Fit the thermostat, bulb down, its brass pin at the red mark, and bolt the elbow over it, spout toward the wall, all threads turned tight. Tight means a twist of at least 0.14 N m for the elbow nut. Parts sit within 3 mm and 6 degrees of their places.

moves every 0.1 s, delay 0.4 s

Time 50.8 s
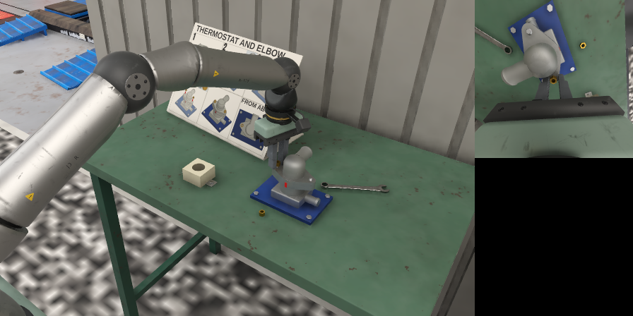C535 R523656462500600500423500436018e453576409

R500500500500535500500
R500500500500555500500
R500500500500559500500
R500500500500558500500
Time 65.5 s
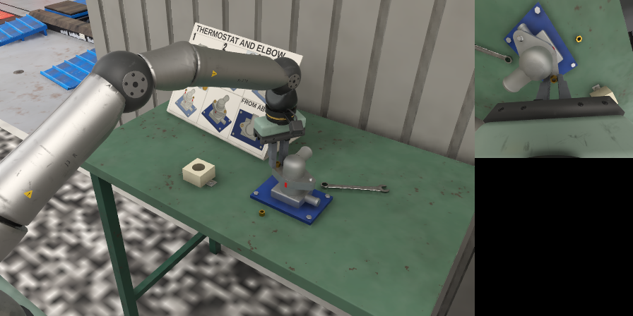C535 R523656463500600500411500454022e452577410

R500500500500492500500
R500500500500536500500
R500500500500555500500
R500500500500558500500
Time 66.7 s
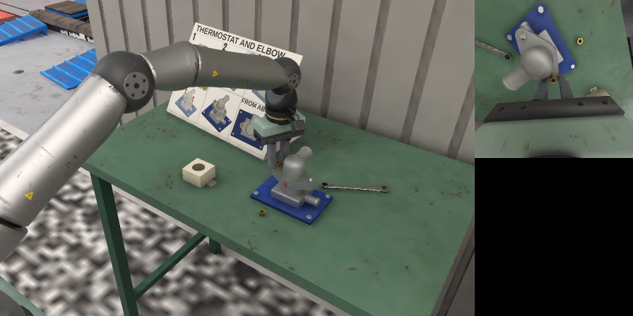C535 R523656462500600500412500452018e453577409

R500500500500492500500
R500500500500536500500
R500500500500555500500
R500500500500558500500
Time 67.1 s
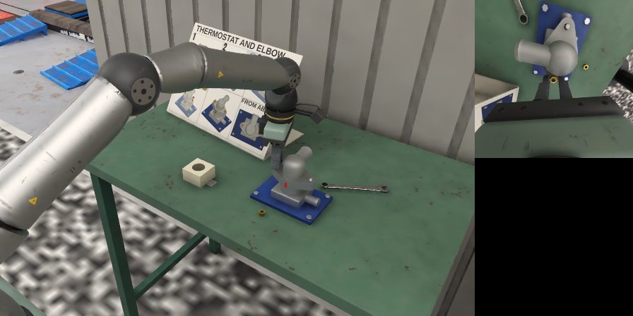C535 R523656463500600500480500402018e456576406

R500500500500558500500
R500500499500550500510
R500500499500509500506
R500500499500465499500
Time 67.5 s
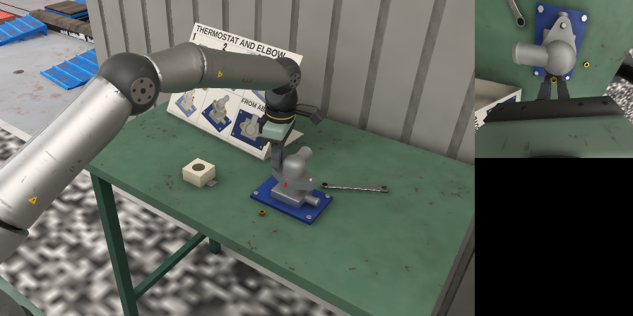C535 R523656463500600500452500412012e455576407

R500499500500445499500
R500499500500441500500
R500500500500441500500
R500500500500450500489
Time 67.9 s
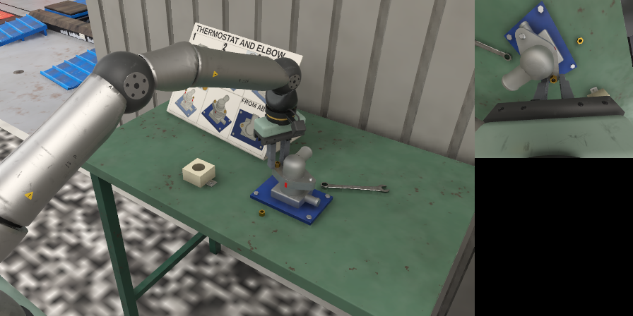C535 R523656462499600500412500452018e453577410

R500500500499492500500
R500500500500536500500
R500500500500555500500
R500500500500558500500
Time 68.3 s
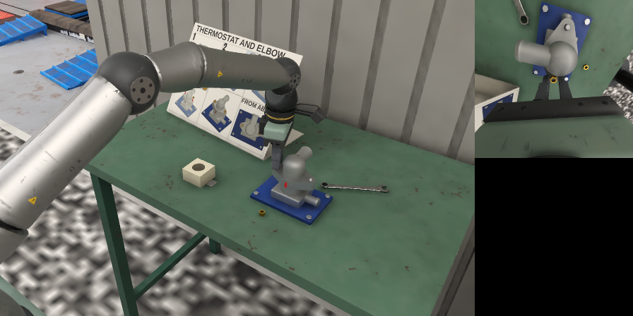C535 R523656462500600500480500402018e455575406

R500500500500558500500
R499500500500550500510
R499500500500508500506
R500500500500464500500
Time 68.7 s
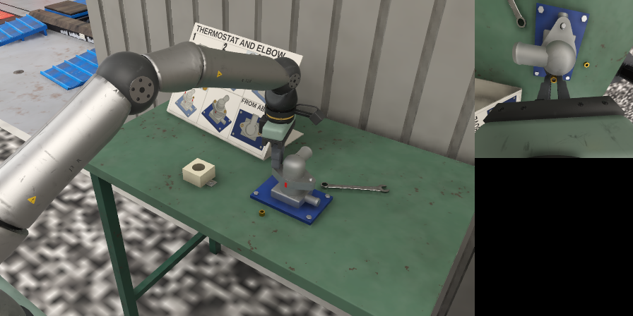C535 R523656463500600500452500412012e454576407

R501500499500445500500
R500500500500442500500
R500500500500442500500
R500500500500450500488
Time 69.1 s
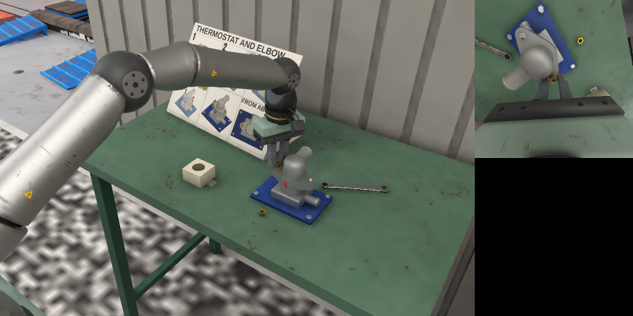C535 R523656463500600500413500452018e452576410

R500500500500492500500
R500500500500536500500
R500500500500555500500
R500500500500558500500
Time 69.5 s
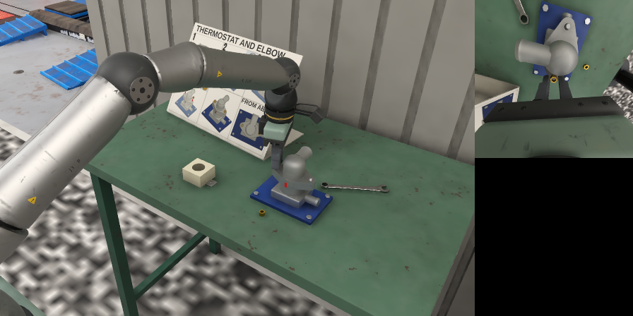C535 R523656463500600500469500405018e455576406

R500500500500558500500
R499500500500554500500
R499500500500533500500
R499499500500511500500
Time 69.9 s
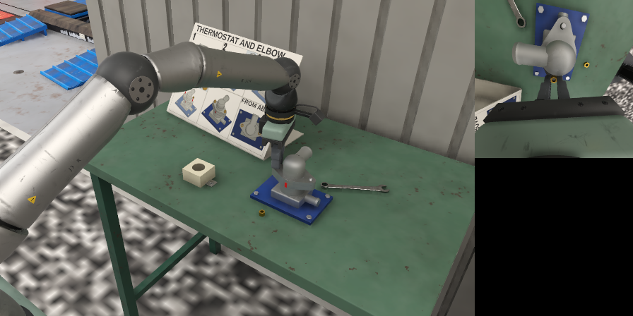C535 R523656463500600500452500412012e454576408

hold
hold
R499499500500475500510
R499499500500450500506
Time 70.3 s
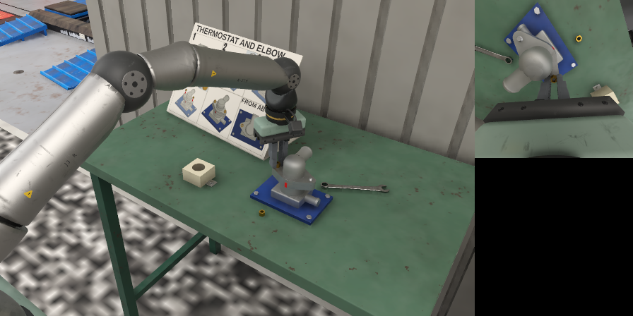C535 R523656463500600500407500464012e452577411

R500500500500441500500
R500500500500441500500
R500500499500442500500
R500500499500450500488
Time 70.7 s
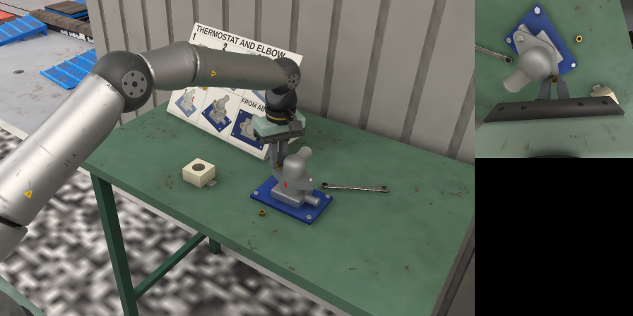C535 R523656463500600500407500464012e452577410

R500500500499491500500
R500500500499536500500e499502503
R500500500500555500500
R500500500500558500500
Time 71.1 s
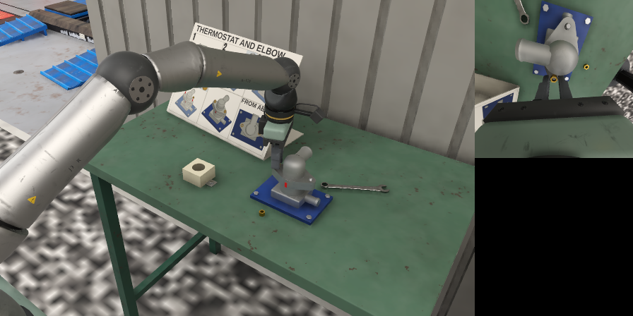C535 R523656463500600500469500405018e455575406

R500500500500559500500
R500500499500550500510
R500500499500509500506
R500500499500465500500
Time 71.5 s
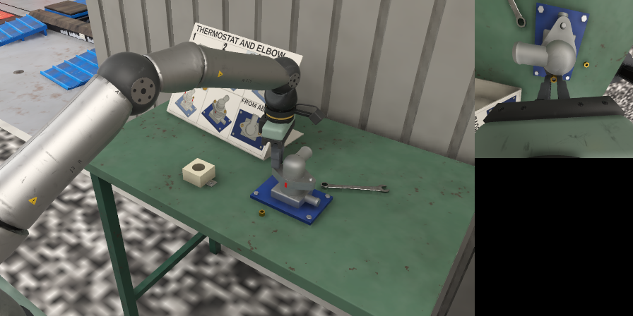C535 R523656463500600500452500412012e455576407

R500500500500445500500
R500500500500441500500
R500500500500442500500
R500500500500450500489
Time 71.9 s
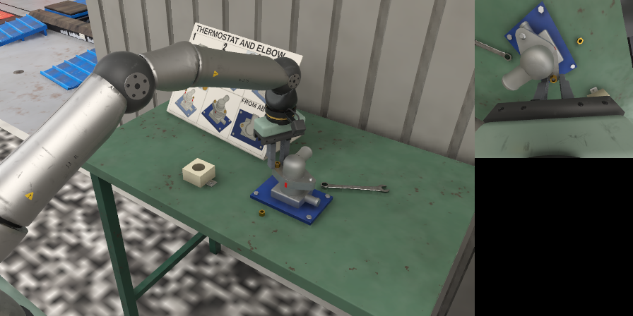C535 R523656462500600500410500457022e453576409

R500500500500491500500
R500500500500536500500
R500500500500555500500
R500500500500558500500
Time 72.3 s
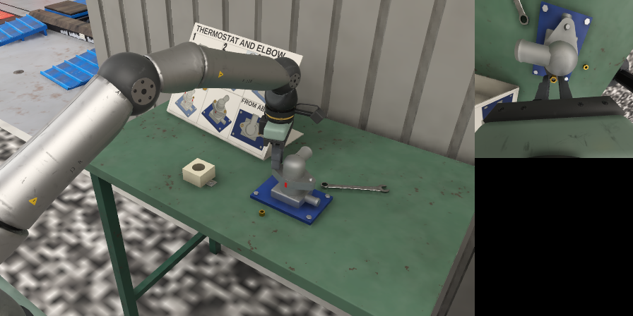C535 R523656462500600500480500402018e456576406

R500500500500558500500
R500500500500550500510
R500500499500509500506
R500500500500467500500
